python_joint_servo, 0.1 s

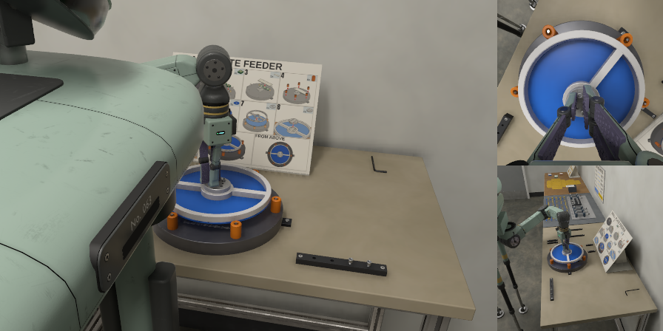R joints -46 102 68 116 69 105 161, 614 -91 102, -1 1 -100, 82 57 0, 10. Torso joints 603. Base. Camera -261 -306 589, 88 14 -45, 17 -98 4
arm.servo_j([-0.811, 1.776, 1.184, 2.023, 1.203, 1.826, 2.802])
arm.gripper.move(0.010)
torso.move(0.603)
base.move(0.000, 0.000, 0.000)

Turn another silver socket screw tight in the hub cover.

arm.servo_j([-0.811, 1.776, 1.181, 2.024, 1.209, 1.819, 2.800])
arm.gripper.move(0.024)
